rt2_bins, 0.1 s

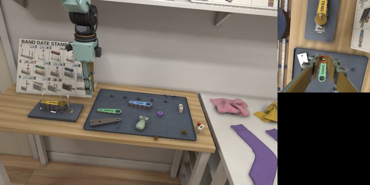R 726 -149 140, 1 -2 -100, 100 -1 1, 24. Base. Camera -104 -395 644, 86 1 -52, 6 -100 8

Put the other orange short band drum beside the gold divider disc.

0 124 146 132 128 128 128 232 128 128 128
